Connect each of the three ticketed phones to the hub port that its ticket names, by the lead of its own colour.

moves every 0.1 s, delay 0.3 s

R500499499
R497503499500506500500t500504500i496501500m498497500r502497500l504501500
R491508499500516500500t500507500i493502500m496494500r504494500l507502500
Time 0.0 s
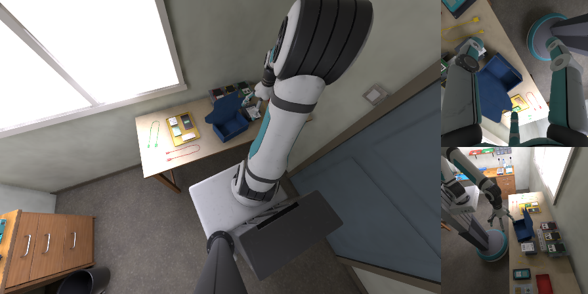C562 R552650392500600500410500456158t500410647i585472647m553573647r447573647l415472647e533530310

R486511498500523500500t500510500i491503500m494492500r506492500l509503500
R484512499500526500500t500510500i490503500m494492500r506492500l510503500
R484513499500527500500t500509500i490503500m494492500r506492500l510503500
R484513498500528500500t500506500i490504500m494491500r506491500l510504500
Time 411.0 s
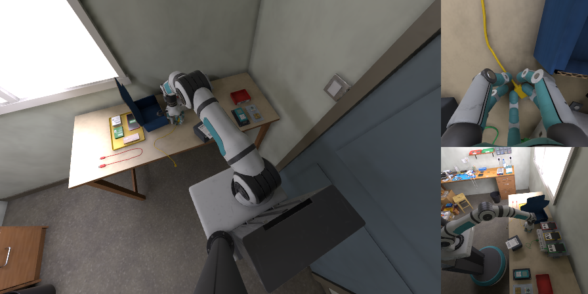C562 R425706410497599489530512595026t500479647i520493647m514516646r486516647l481494646e478585350

Rm489500497
R502503498r512500497
Rm488500497
hold
Rr513500497
Rm487501497r513501497
hold
R501502498r514501497
R501500498
R502498499m486501497r514501497
R502497499500499500500m486501497
R504495499500495500500r515501496
R505494500500490501500
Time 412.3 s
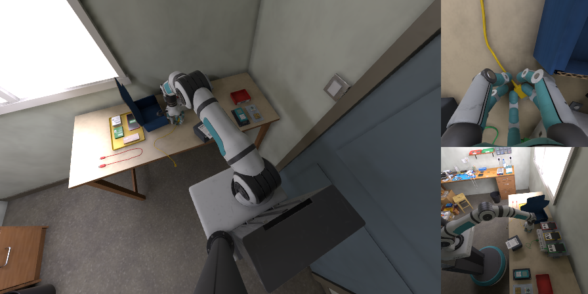C562 R425705410497599489530512595027t500479647i520493647m514517647r486517647l481494646e478585350

R508495501500483501500m485499495r515499495
R510496500500477500500
R511497500501474500500m484498494r515498494
R512498501502473500500
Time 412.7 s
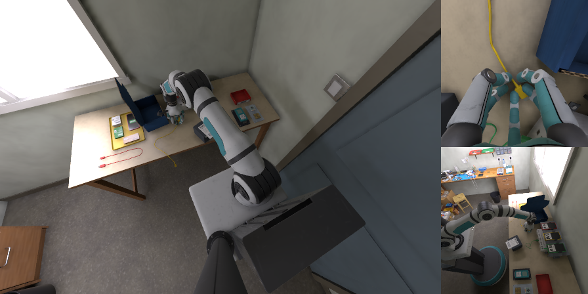C562 R426704410497599488519512597029t500479647i520493647m514519648r486519648l481494646e479584349

R513498501502472500500r516497494
R512499502502472500500m484497494r516497494
R511499502502472501500m484497493
R511500502502473501500m483497493
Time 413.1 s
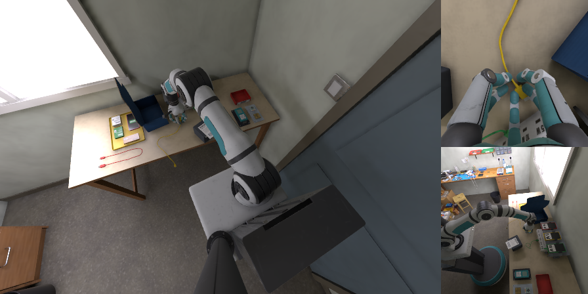C562 R431703410502599490481510598029t500479647i520493647m514518648r486519647l481494646e480582349

R510499502502475501500r517496493
R508499501502478501500m483497493
R505499501501484501500
R504499501500489500500r517496493
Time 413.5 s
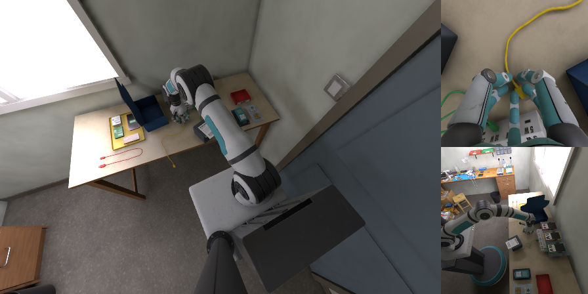C562 R435703411504600494447507584028t500479647i520493647m514518647r486519647l481494646e480580349

R502499501500494500500m482496493
Rr518495493
hold
hold
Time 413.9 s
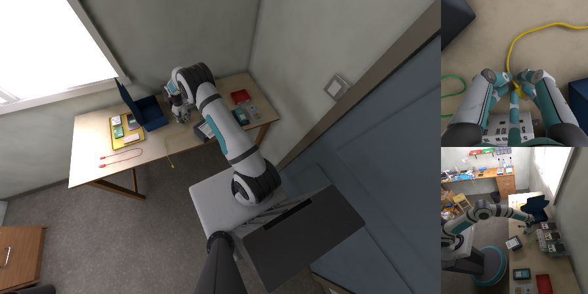C562 R437703412504600496426506567028t500479647i520493647m514518647r486518647l481494646e481578349

Rm482496492r518496492
Rm481496492
Rr519496492
Rm481496492
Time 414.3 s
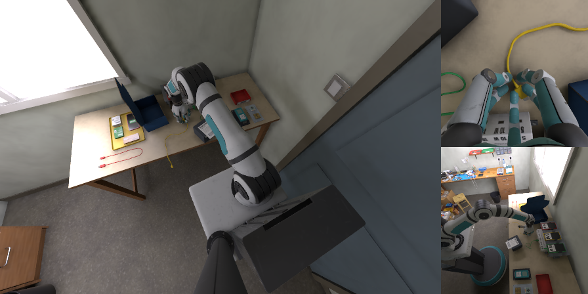C562 R437704412504600496426506567027t500479647i520493647m514518647r487517647l481494646e481578349

R502499499500501500500
R502498501499505499500m481495492
R501498503498511498500m480495492
R501499505497515497500r520497492
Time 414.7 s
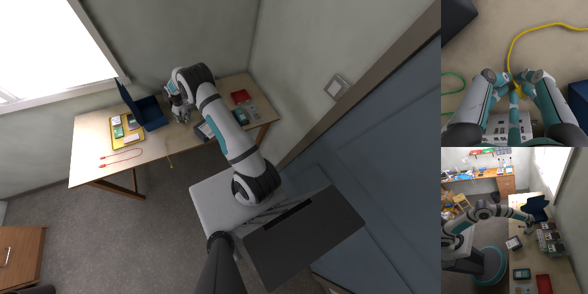C562 R437704412504600496426506567027t500479647i520493647m514518647r487517647l481494646e481578349

R501499506496518497500
R500500507496518498500
R500500507496516498500
R500502506497514498500m479495492
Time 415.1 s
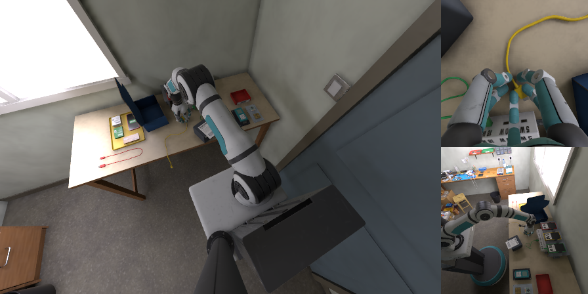C562 R437703414507599492439511579027t500479647i520493647m514518647r487517647l481494646e481583351

R500502505498512499500r521497492
R500502503499509500500m479495491
R501502501
R501502500500502500500
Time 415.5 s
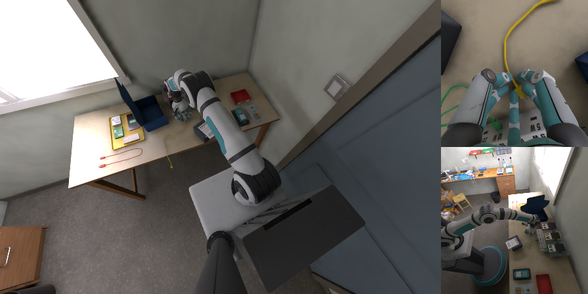C562 R436704417507599485459517590027t500479647i520493647m513517647r487517647l481494646e481590353

R501502500
R501503500m479495491
R501503499m478495491r522497492
Rm478496491r522498492
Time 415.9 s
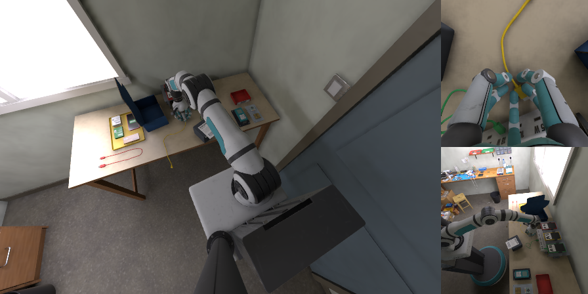C562 R436705417506598484466517592027t500479647i520493647m513517647r486517647l481494646e481592354

hold
Rm478497491r523499492
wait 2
Rt500501500i499501500m492500498r509500498
Rt500504498i494502497m494497497r506497497l505501498
R502501498t500508496i489504494m492493495r508493495l510503495
Rt500510494i485505491m489489492r511489492l514505492
R502499499t500508496i489504494l511504494
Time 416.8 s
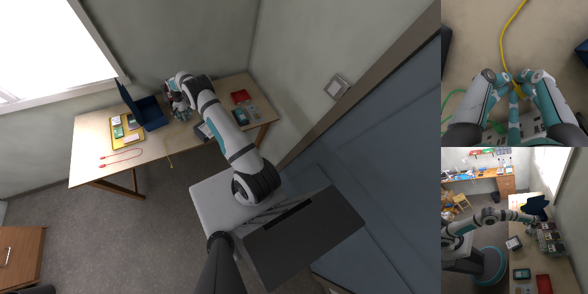C562 R436705418506599484466517592025t500480647i519493647m514515646r486515646l481494646e481592354

Rt500504498i494502497l506502497
Rt500497502i504499503m494500499r506501499l496499503
Rt500495503i507497504m495502500r505503500l493498504
Rm495502500
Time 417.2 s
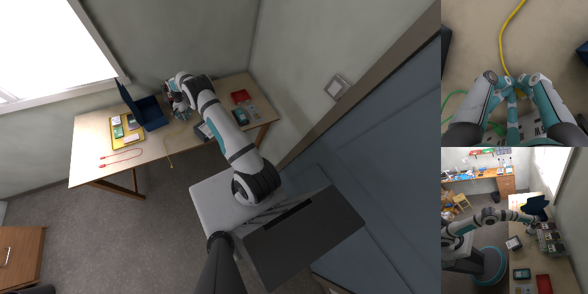C562 R436706417506598484466517592015t500488642i508498641m514510644r486510644l491497641e481592354

Rt500499500i502499501m494499498r506500498l498499500
R501499499t500505497i494502496m490494494r510494495l506502496
Rt500507497i491503495m490491494r510491494l509503495
R501498499t500502499i496501498m492495496r507495496l504501498
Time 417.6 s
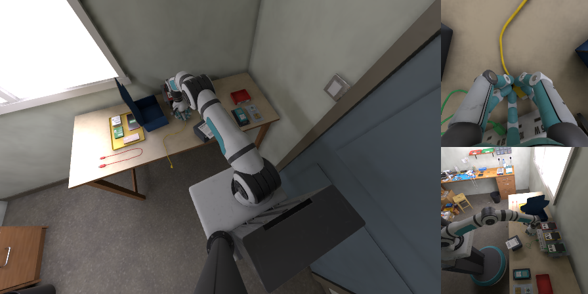C562 R436706417506598484466517592020t500484645i514495644m514512646r485512645l486496644e481592354

R502497499t500491502i509497503m499504500r501505500l492497503
R502497498t500484504i518495505m504511502r495512502l483495505
R503498497t500485503i518495505m505513502r495513502l482495505
R503498496500497500500m504513502r496513502
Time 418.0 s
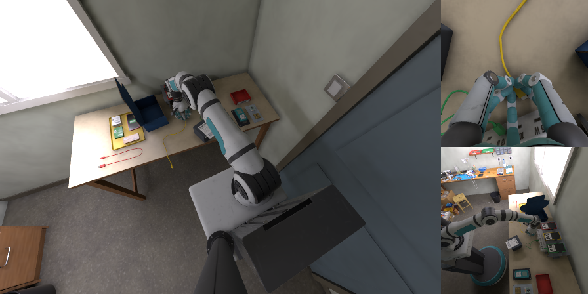C562 R436705417506598484466517592016t500487643i509497642m514510645r486510644l490496642e481591354

R503498496500494500500i506498501m501507500r499507501l494498501
R503498497502491501500r501503500
R504499497503488502500m500502500r501500500
R506500497506487504500m499500500
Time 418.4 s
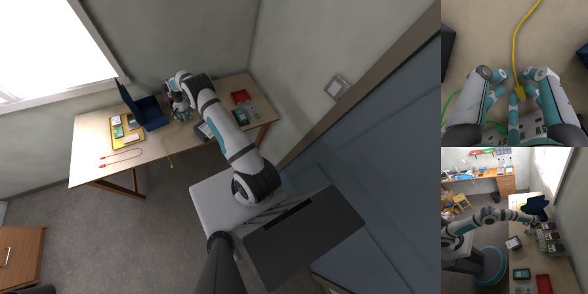C562 R437705416507598484463517591043t500471647i527492647m518523647r481523646l473491647e481590353

R506501498508488505500m500499500
R505501498508492505500
R503501498507495505500
R502500499504498503500
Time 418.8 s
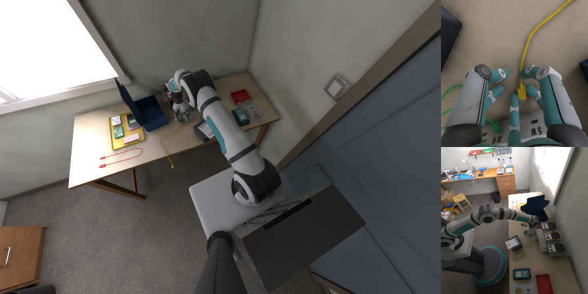C562 R438705415505600492447510584045t500470647i529491647m518525647r482525647l471491647e482582351

Rr501500500
hold
hold
R501499499500502500500t500501500i498500500r501499500l501501500
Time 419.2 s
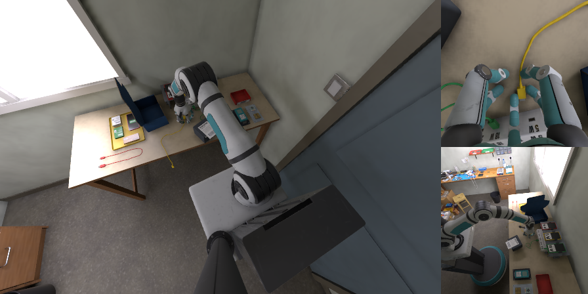C562 R439706415500600500441500581045t500470647i529491647m518525646r482524647l471491647e483578350

R500500499500504500500t500505500i495501500m497497500r503496500l505502500
R500500499500505500500i495502500m495494500
R500500499501505500500t500505500i495502500m497496500r503496500l505501500
R500500500501503501500t500505500i495502500m500501500r504496500l506502500
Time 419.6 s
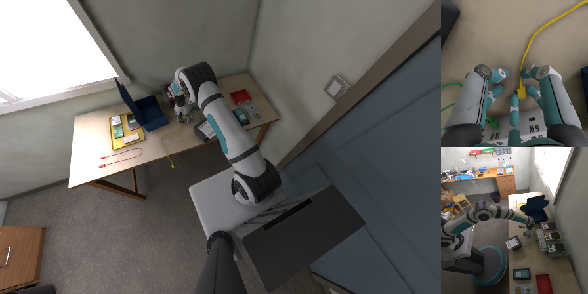C562 R439706415500600500443500582044t500471647i528491647m518525646r482524647l472491647e483578350

R500501500501502501500r504496500l504501500
R500501501t500502499i496502498m496496498r504496498l504501498
Rt500506497i491503495m491489495r507492495l509503495
Rt500508496i488504494m489486494r509490494l512504494
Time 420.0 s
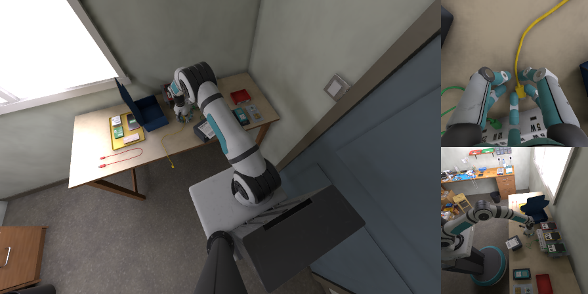C562 R438706416499600501448499585034t500478647i522493647m517522647r484520647l478493647e483578350

hold
Ri495502498l505502498
Rt500494503i509498505m498504502r501505502l491497505
R501498500t500492505i511497506r501506503l489496506
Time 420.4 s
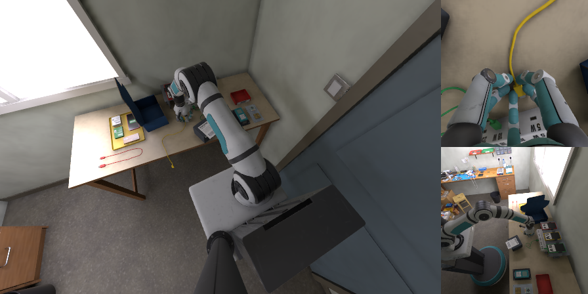C562 R438706416499600501449499586021t500484644i513496642m515514645r486512645l488496642e482579350

Rt500493503i512497505m497505502r501506502l489497505
Rt500496502i504499502m496504502r503506502l496499502
Rm495503501r504504501l499500500
Rt500499500m495502500r505503500
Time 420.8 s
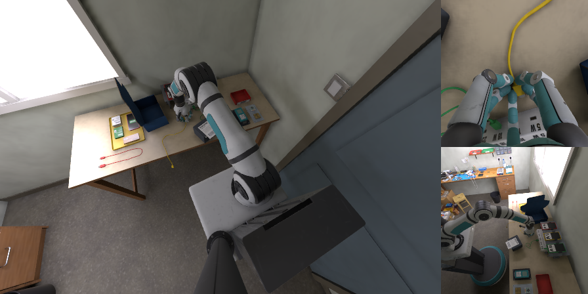C562 R438706416499600501449498586026t500480646i519494646m515516647r485515647l481494647e482578350

Rt500501500
R501499500i499500499m494502499r506502499l501500499
Rt500501500m494501499l501500500
Rr507501498
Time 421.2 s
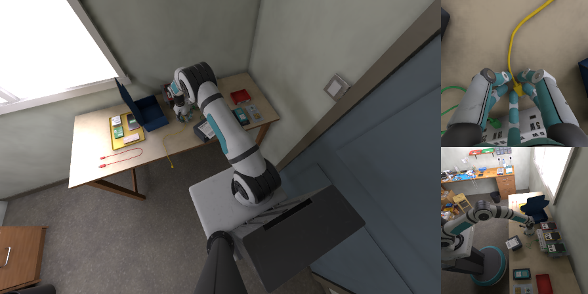C562 R437706416499600501449498586030t500478647i521493647m515518648r485518648l479493647e482578350

Rm493500498r507500498
Rm493499498r508499498
Rm493499497
R501499499501500501500m492498497r508498497
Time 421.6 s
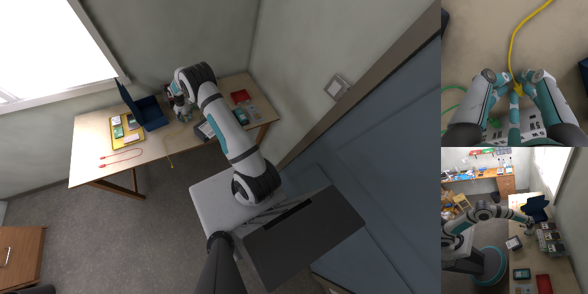C562 R438706416499600501449499586030t500479647i520493646m514519648r485520648l480493647e483578350

R501498499505500503500r509497497
R501497500509500505500m491498497
R501497500512500507500r509497497
R502497500514500509500m491497496r509497496
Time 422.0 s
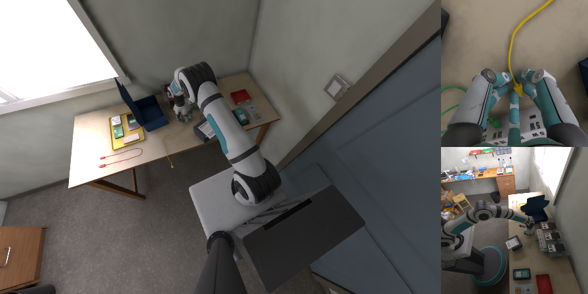C562 R438706416498600503449497586030t500479647i520493646m514519648r486519648l480493647e483577349

R502497500514500509500m490497496r510496496
R502497500513500508500
R501497500512500507500
R501497500509500505500t500500499m489497496r511497496
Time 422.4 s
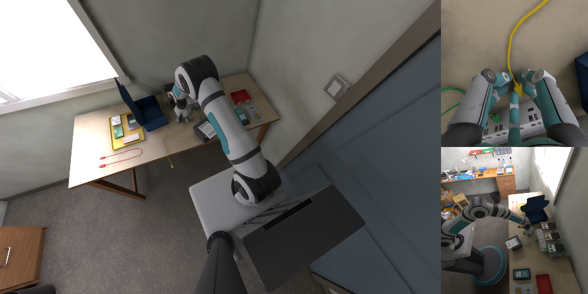C562 R437705417488597521450476583029t500479647i520493646m514518647r486518647l480493647e485569345

R501498499504500503500
R501499499
Rm488497496r512496496
Rr512496495
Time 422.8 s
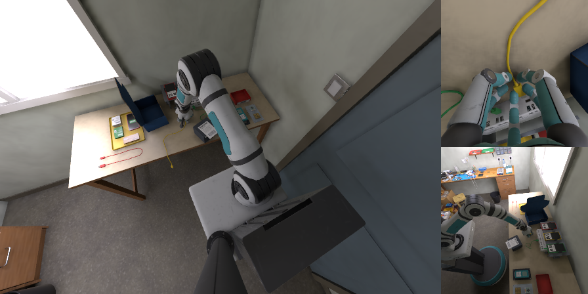C562 R437704417480591535453460578028t500479646i520493646m514518647r486518647l480493647e486566344

hold
Rt500501501m487497496
R501499500r513497495
Rr513497495
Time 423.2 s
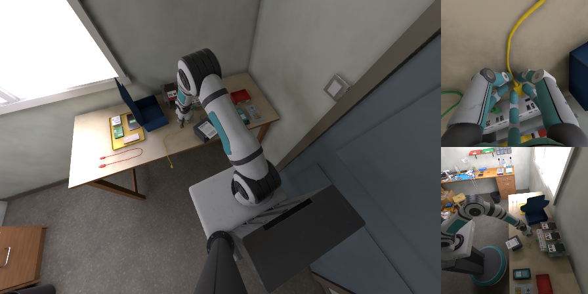C562 R437704417479591535453459579028t500479646i520493646m514517647r486517647l480493647e486566344

Rm486497495
R501498500r514497495
R500495501500501500500
R499491504500502500500t500500499
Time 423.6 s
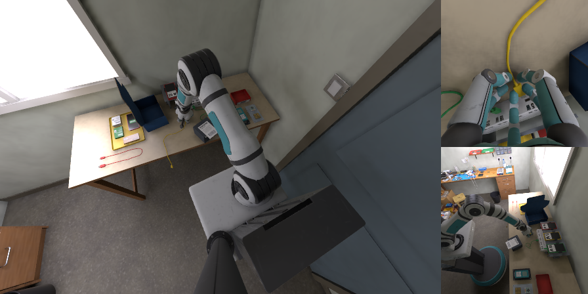C562 R437704417479591535453459579027t500479647i520493646m514517647r486517647l480493647e486566344

R498486507500503500500m485497494
R497482510501504500500r515497495
R497481512501505501500
R496483515502505501500m485497494r515497494
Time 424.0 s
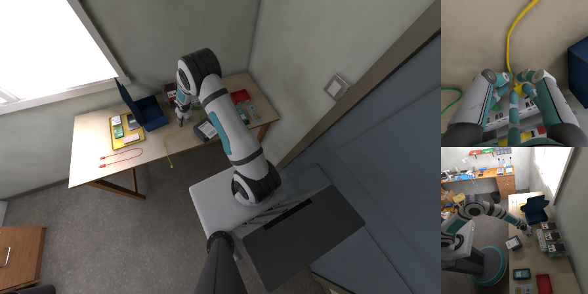C562 R436701419480591535455459580027t500479647i520493646m514517647r486517647l480493647e486565343

R495486517502505501500m484497494r516497494
R494490517502504501500
R495494516502504501500r516497494
R495497515503503501500
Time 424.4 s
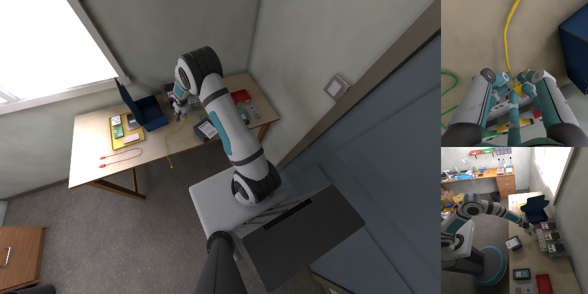C562 R434694426482590539462457582027t500479646i520493646m514517647r486517647l480493647e486564343

R496500513503501501500
R497503509502500501500m483497493r517497493
R499504506
R499503505
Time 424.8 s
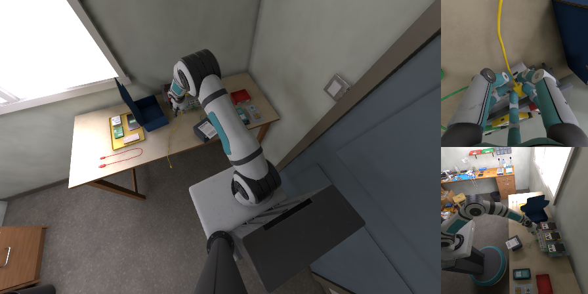C562 R431693432482589543466454582027t500479646i520493646m514517647r486517647l480493647e485567344

R500503504m482497493r518497493
R501504502
R501503501t500500501r518498494
hold
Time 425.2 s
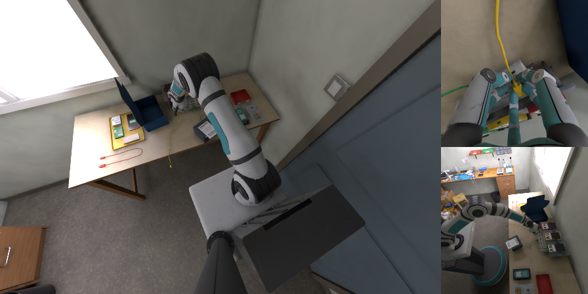C562 R430694435482588543466453581027t500479646i520493646m514517647r487516646l480493647e484570346

Rm481497493l499502500
hold
hold
Rr519498493l499503499
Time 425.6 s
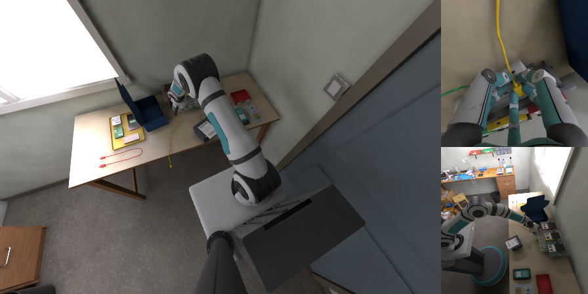C562 R430694435482588543466453581026t500480647i520493646m514517647r487517646l481492647e484570346

Rt500499500m480497492
Rl499504499
Ri500501500l499504500
Rr520498493
Rt500498500m479497492l499505500
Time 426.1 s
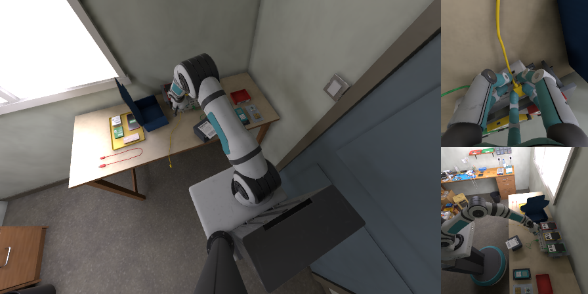C562 R430694435482588543466453581027t500480647i520493646m514517647r487517647l480492646e484570346

hold
Rt500498501
Rm478496492l499505500
Rl499506501
Rr520497493
Rt500498501
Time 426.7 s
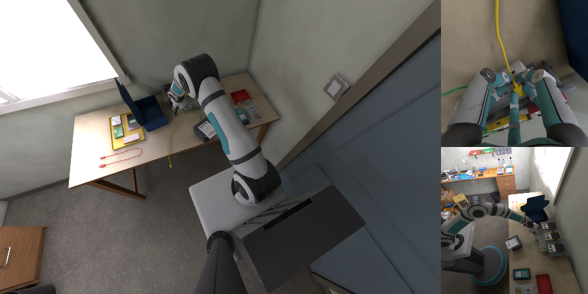C562 R430694435482588543466453581027t500480646i520493646m514517647r487517647l480492646e484570346

Rm477496491r521497493l498506500
Rt500497502
hold
Rm477495490l498507500
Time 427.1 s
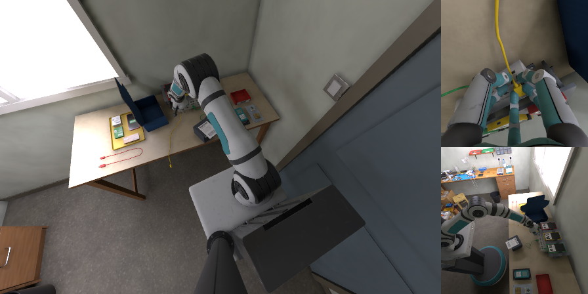C562 R430694435482588543466453581027t500480646i520494646m514518647r487518647l481493647e484570346

Rr522496492
hold
Rt500498500r522496491
Rm476495489
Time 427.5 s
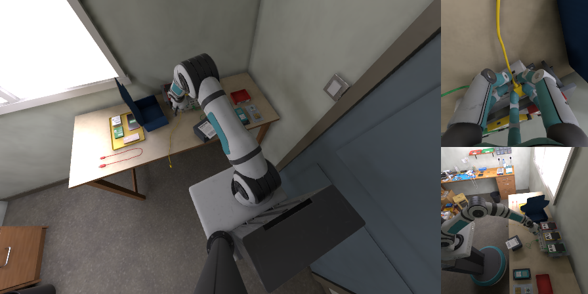C562 R430694435482588543466453581028t500479647i520494646m514518647r487518647l480493647e484570346

hold
Rt500499500r522496491l497508499
Rm476494489
hold
Rt500499501m475494489r523496490
hold
Rl498508500
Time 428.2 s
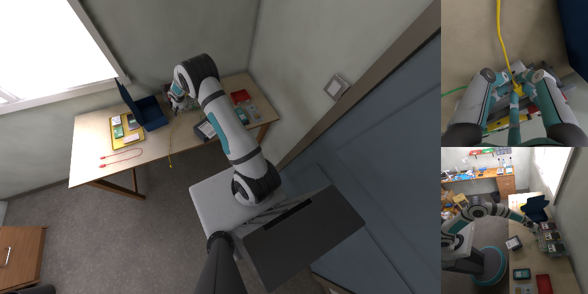C562 R430694435482588543466453582028t500478646i520494646m514517647r487517647l480493646e484570346

Rm475494488
Rr523495490l498509500
hold
Rt500500501m474494488
